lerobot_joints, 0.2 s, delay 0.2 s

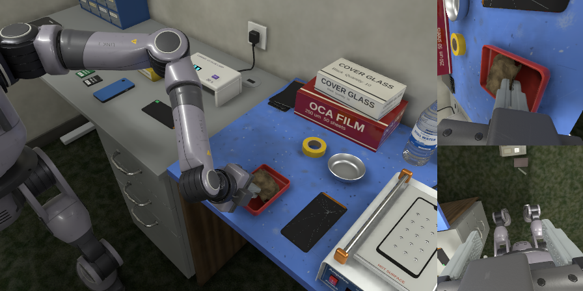R joints 136 1 -104 66 -43 98 -117, 403 11 392, 0 0 -100, 0 -100 0, 94. L joints 85 50 -113 85 53 -91 42, 480 482 30, 3 70 -71, -2 -71 -70, 5. Torso joints 316. Camera 798 97 667, -53 48 -70, 70 71 -5
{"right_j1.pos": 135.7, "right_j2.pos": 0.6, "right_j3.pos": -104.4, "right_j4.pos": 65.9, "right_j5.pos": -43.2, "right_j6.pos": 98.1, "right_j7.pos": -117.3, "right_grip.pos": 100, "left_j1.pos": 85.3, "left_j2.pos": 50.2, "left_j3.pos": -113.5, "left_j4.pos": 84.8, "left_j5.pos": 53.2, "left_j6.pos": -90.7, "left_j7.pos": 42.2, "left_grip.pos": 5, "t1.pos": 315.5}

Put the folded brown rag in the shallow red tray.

{"right_j1.pos": 135.7, "right_j2.pos": 0.6, "right_j3.pos": -104.4, "right_j4.pos": 65.9, "right_j5.pos": -43.2, "right_j6.pos": 98.1, "right_j7.pos": -117.3, "right_grip.pos": 100, "left_j1.pos": 84.9, "left_j2.pos": 49.7, "left_j3.pos": -113.6, "left_j4.pos": 84.3, "left_j5.pos": 53.1, "left_j6.pos": -90.8, "left_j7.pos": 42.2, "left_grip.pos": 17, "t1.pos": 315.5}
